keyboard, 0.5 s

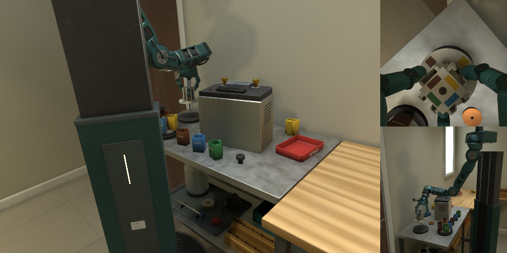R -37 313 1326, -10 94 33, 87 24 -42, 55, tips 0 -35 151, 31 18 152, -32 18 152. Base. Camera 470, -3 36 93, 100 9 0

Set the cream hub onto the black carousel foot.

> f18 s1 x15
